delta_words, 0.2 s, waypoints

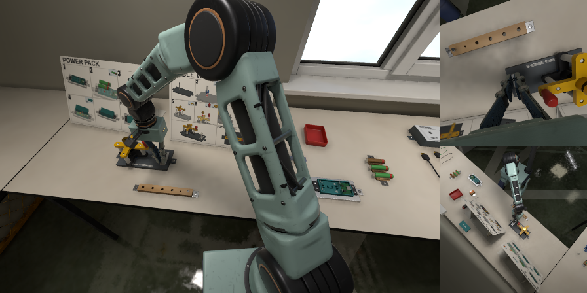R -226 569 430, 0 100 -1, -99 0 12, 7. Base. Camera 1427, 0 76 65, 100 0 0

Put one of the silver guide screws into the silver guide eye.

R left 2 down 6 away 3 tipaway 0 close 7 B500500500
